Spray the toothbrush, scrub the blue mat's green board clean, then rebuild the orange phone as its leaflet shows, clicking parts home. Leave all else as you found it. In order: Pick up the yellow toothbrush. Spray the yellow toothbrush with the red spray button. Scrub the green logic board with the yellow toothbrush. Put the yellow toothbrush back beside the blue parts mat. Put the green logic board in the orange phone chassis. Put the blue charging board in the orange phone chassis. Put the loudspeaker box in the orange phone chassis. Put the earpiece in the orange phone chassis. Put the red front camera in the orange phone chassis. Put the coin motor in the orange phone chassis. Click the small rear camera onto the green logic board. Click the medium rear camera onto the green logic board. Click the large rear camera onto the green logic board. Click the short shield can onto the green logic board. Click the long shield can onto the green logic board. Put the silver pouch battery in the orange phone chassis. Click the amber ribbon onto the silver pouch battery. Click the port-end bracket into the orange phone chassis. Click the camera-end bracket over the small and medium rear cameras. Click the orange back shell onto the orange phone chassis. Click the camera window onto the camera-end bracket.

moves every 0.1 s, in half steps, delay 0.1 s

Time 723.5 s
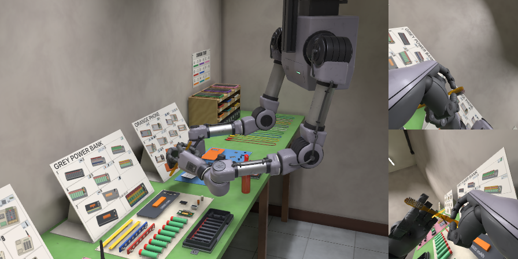C517 R481652618509521403406469485000t515534608i521553608m505544564r488541556l473539552e575625682 L492634619489482598594531517003t515467608i522444609m505455563r488457556l472460550e596627578

Lt501508501i501492500m500501505r500502505l500501504
Rt502511495i499492496l500501500 Lt501508501m500501506r500501505
Lt501505500m500500506r500500506l500501504
Lt500500499m500500506r500501505l500501504
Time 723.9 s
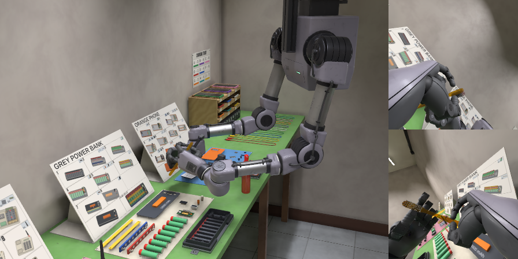C517 R481652618509521403406469485000t515534608i521553608m505545563r488543555l472540551e575625682 L492634619489482598594531517014t515475609i522437610m505456567r488459559l472460553e596627578

Lt500497500m500501505r500501505l500501504
Lr500501503l500501504
hold
L501500497t500498500m500500501l500501501
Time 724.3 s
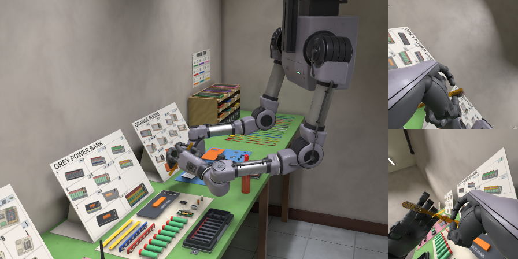C517 R481652618509521403406469485000t515535608i521553608m505545563r488543555l472541551e575625682 L492634620489482598594531517014t515475609i522436610m505457573r489460565l473462558e596627578

L501500493
L502502484
L503506472t500499499
L503508463
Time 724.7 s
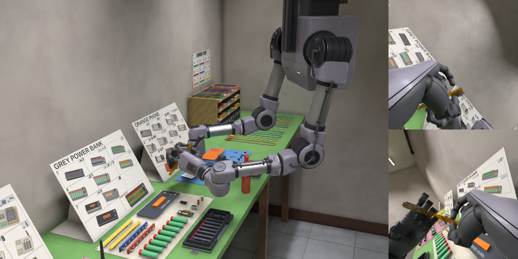C517 R481652618509521403406469485000t515535608i521553608m505545563r488543555l472541551e575625682 L492634618489482598594531517012t515473609i522436610m505457574r489460566l473463559e596627577

L504508459
L503504468
L502502484
Lt500499501
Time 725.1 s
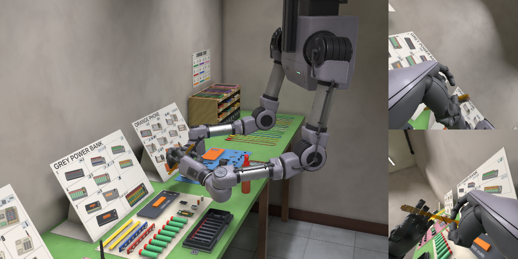C517 R482652618509521403406468485000t514535608i521553608m505545563r488543555l472541551e575625682 L493635610489482598594531517012t515473608i522436610m505457574r489460566l473463559e596627571

hold
Lt500499500
hold
R500500504 L502500499
R502498519503498501500 L502500495496498502500
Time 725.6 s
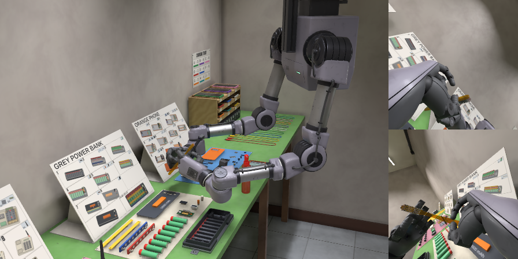C517 R482652618509521403406468485000t514535609i521553608m505545563r488543555l472541551e575625682 L493636610489482598594531517010t516471608i522436610m505457574r489460566l473463559e596626570

R506496539506496504500 L505500491490498502500
R519500553511490510500 L507500486486496502500
R533506560518484516500 L509500481482496504500
R542512560522482521500 L513500479479496503500
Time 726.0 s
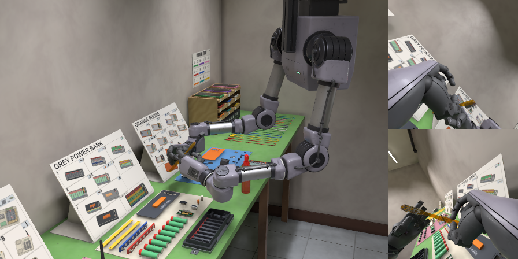C517 R483652625511526404408466480000t514535609i521553608m505545563r488543555l472541551e576625687 L493636608487488598593533516010t516471608i522436610m505457574r489460566l473463559e598627569

R545512557523480523500t503511494i499493497 L512500477479496503500
R547512556525480522500 L512500477479496503500
R544510555525480522500 L510500478477494503500
R543512553523480523500 L510500478480494504500
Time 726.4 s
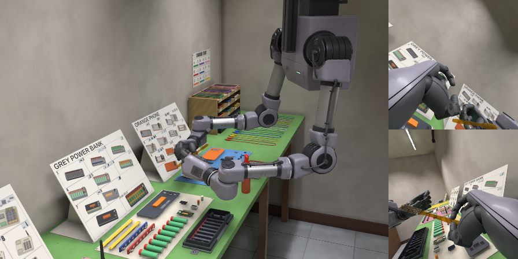C517 R493655638518544412418457461000t514535609i521553609m505545563r488543555l472541551e581626698 L496636603484503599592537513010t516471608i522436610m505457574r489460566l473463559e603627565

R544512555523480523500 L513500479480496504500
R546512554522480521500 L512498477479496503500
R545512552522480521500 L511500480479496503500
R545512552523480523500 L511500480477496503500
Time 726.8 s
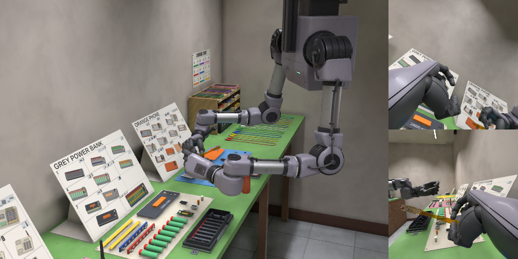C517 R503658650521562425433454443000t514535609i521553609m505545563r488543555l472541551e586625708 L498637598481518596590542510010t516471608i522436610m505457574r489460566l473463559e608626561

R546512554525480522500 L511500480477494503500
R547512551524480520500 L511500480480494504500
R545512552522482521500 L511500480480496504500
R546514554523480523500 L512500477479496503500
